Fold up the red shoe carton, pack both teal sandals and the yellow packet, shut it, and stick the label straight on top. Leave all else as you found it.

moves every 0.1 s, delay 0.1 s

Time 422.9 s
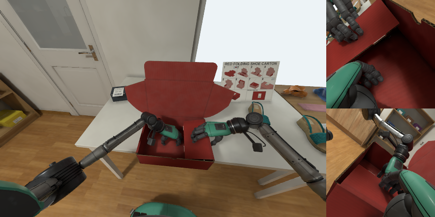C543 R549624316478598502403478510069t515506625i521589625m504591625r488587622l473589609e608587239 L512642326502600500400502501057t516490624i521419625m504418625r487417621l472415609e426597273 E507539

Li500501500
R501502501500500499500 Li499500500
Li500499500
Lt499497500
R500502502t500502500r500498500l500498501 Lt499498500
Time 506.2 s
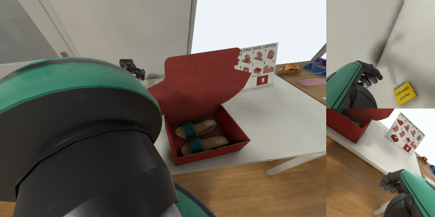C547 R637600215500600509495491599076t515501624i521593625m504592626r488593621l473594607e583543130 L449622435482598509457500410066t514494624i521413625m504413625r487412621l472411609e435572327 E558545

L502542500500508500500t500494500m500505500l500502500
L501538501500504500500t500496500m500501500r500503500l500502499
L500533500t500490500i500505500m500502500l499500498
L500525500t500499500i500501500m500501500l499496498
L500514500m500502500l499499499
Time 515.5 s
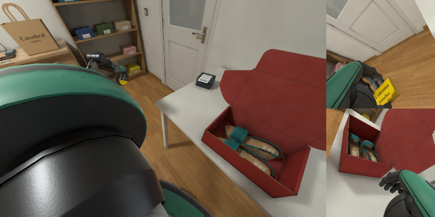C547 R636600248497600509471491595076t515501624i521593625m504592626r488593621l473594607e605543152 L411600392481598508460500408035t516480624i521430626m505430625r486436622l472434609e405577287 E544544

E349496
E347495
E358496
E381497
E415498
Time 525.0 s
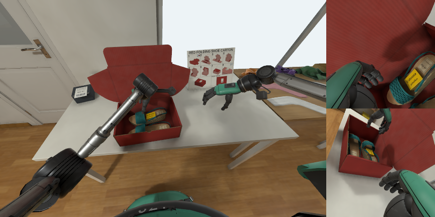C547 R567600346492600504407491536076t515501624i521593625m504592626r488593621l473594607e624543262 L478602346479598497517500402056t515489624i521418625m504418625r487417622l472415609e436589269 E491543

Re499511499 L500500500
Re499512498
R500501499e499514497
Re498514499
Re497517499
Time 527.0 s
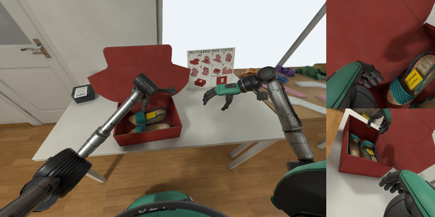C547 R567600346492600504407491536076t515501624i521593625m504592626r488593621l473594607e603586263 L478602346479598497517500402056t515489624i521418625m504418625r487417622l472415609e436589269 E491543

R495495507491508509500t500510500i500492500m500491500r500491500l500490502 L496501493499515497500i500502500m500501500r500505500l500505500e475501492
R494494509489510512500t500513500i500489500m500488500r500488500l500491501 L493501491499519496500t501485499i500508500m500504500
R494494508489510512500t500511500i500489500m500489500r500489500l500495500 L493501490500520496500t500497500i500503500
R495493508489510512500t500504500i500498500m500499499r500495500 L495500490500520496500t500491499i500506500m500504500
R495494507489510511500t501515498i500493499m500497499r500497500l500497500 L495500490500519496500t500505500i500499500m500501500
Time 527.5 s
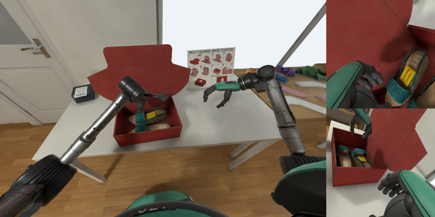C547 R564597349473596489417482552050t515515624i521580626m504580625r488579621l473582609e600586268 L476603342484599502487500401041t515480624i521424625m504423625r487422622l472420609e424590263 E491543

R495494508489511511500t500502500i500497500m500498500 L495501490499519496500
R495495508489511512500t500507500i500494500m500495500 L494501491499519496500
R495494508489510512500t499494501i500500501m500499500 L494501491499520496500
R495495508489510512500i500501500 L494501491500520496500
R494495512489510511500t500495500 L494502491500519496500
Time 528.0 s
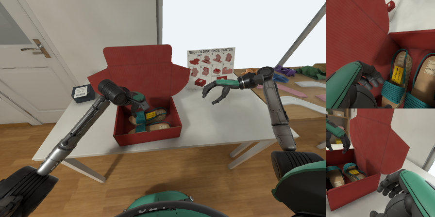C547 R561594353451584478432479570044t515518624i521577626m504577625r488578622l473580609e596587271 L473603337492600506454501411046t515484624i521423625m504423625r487422622l472420609e414590256 E491543

R492495519489510511500 L494502491499519496500
R489497533492507508500 L494501491499519497500
R488499546495505505500 L494501492499519497500
R487500553 L494501492499519496500
R487501553 L494502492499519496500
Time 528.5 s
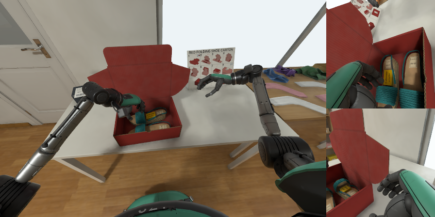C547 R556593371438574474443480580046t515516624i521578625m504578625r488578622l473580609e588580285 L471604333500600506427504432046t515484624i521423625m504423625r487422622l472420609e407588252 E491543

R484501546 L494501492500518496500
R482501539 L495500492500516496500
R477501525 L495502492499516497500
R468500506 L495507491499518497500
R469501494 L496519493499516497500
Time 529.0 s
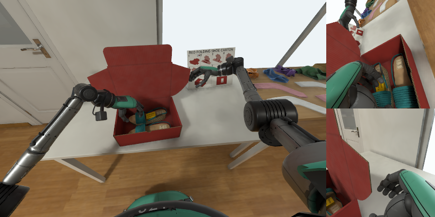C547 R545593386438574474443480580047t515516624i521578625m504578625r488578622l473580609e577566299 L468606329507600505410509457046t515484624i521423625m504423625r487422622l472420609e404587250 E491543

L497538495499510498500
R496499498 L499548497
R500500500500500501500 L500546499500501500500
R500500500 L500536500
L499526500
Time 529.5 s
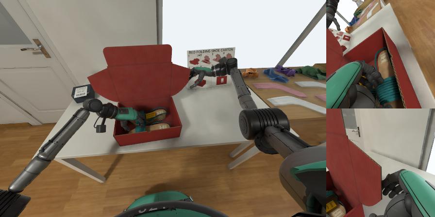C547 R540594385438574474443480580047t515516624i521578625m504578625r488578622l473580609e576571297 L468625328510599503407510466046t515484624i521423625m504423625r487422622l472420609e406591245 E491543

L500515499
hold
L499510499
hold
Li501498501
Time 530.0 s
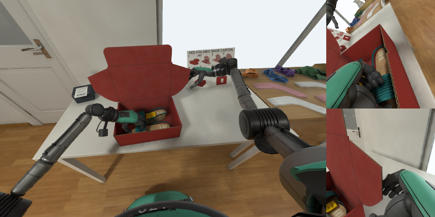C547 R540593385438574475443480580047t515516624i521578625m504578625r488578622l473580609e576571298 L468627328512599505407513466045t515484624i521424624m504423625r487422622l472420609e406592245 E491543

hold
Li500497502
R501500502
R501501503
Li501496501
R500501502
hold
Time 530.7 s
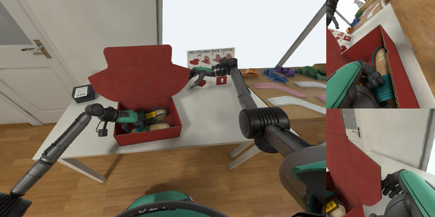C547 R541593386438574475443480580047t515516624i521578625m504578625r488578622l473580609e576570298 L468627328512599505407513466045t515484624i521424625m504423625r487422622l472420609e406592245 E491543

Li501496501
R500501499
R502502488 Li501495501
R503502476
R501503467 Li500495501
R497503463i500499500
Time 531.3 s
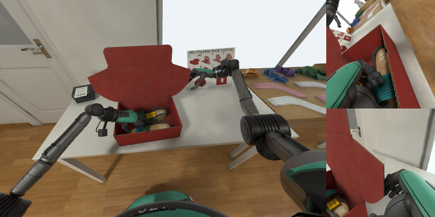C547 R541594379438574475444480580047t515516624i521578625m504578625r488578622l473580609e580580290 L468627328512599505407513466045t515484624i521424625m504423625r487422622l472420609e406592245 E491543

R490504462501502501500
R482503462503505501500i501498500 Li500494501
R471502466507509502500
R462501471510513504500i501498500
R456501480511515504500 Li501493501
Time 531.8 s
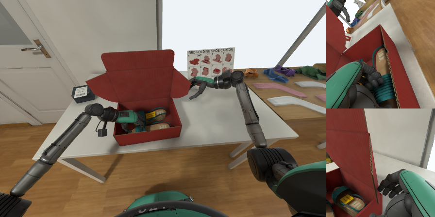C547 R532595361435575487452473584046t515516624i520577625m504578625r488578622l473580609e582597268 L468627328512599505407513466045t515484624i521424625m504423625r487422622l472420609e406592245 E491543

R454501488512515504500i501499500
R453501499513515503500 Li501493501
R453502508513515503500
R456501518513514502500i501501500e472508493
R462502525512512502500e481502504
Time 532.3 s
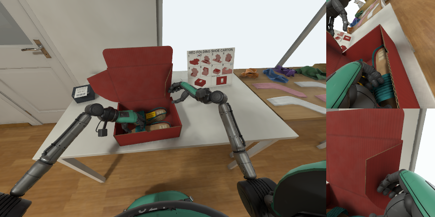C546 R510595359431570521477453585045t515516624i521575625m504578625r488578622l473580609e569606255 L468627329512599505407513466046t515484624i521423625m504423625r487422622l472420609e406592245 E491543

R469502529510510501500e490498512
R475504529509509501500i500502500e492496516
R481505529507507501500e493495517
R486505526506506501500m500501501e493495516
R492503518
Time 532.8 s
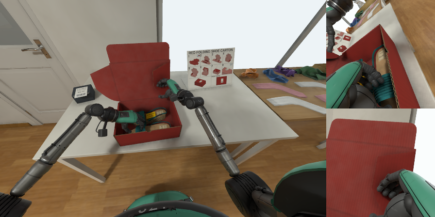C546 R497597373435563542492439579046t515516624i522577625m504577625r488576621l473580609e565605262 L468627329512599505407513466046t515484624i521423625m504423625r487422622l472420609e406592245 E491543

R499502506
R511501486496496499500r500504501
R522500468493492499500
R529499458491490498500r499504501 Li501494501
R529499456491490498500r499500500
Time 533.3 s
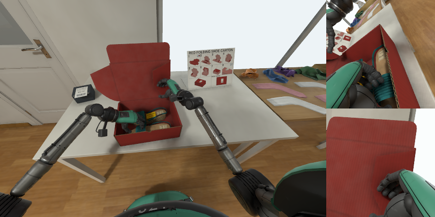C546 R502597367434565537488442581046t515516624i522577625m504577626r488579622l473580609e577604257 L468627329512599505407513466046t515484624i521422625m504423625r487422622l472420609e406592245 E491543

R525499458493489496500r500499500
R519500461495488494500
R511500468498486491500i499500500
R503500474501485489500
R498500478502484487500
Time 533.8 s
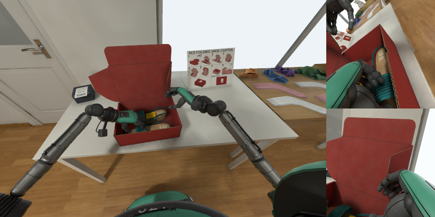C546 R511596346436574519467451581046t515516624i521577625m504577626r487578622l473580609e596596252 L468627329512599505407513466046t515484624i521422625m504423625r487422622l472420609e406592245 E491543

R497501480503484487500
R498501480503484487500
R498501481502486489500
R499500488501491493500
hold
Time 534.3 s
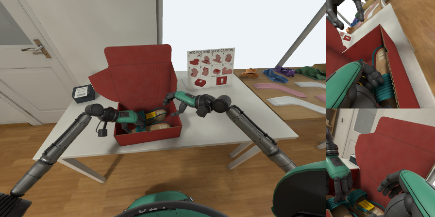C546 R510597335449586508439457566046t515516624i520577625m504577626r487578622l473580609e603589256 L468627329512599505407513466046t515484624i521422625m504423625r487422622l472420609e406592245 E491543

R500501501
hold
hold
hold
L501491499i500495500
L500471499
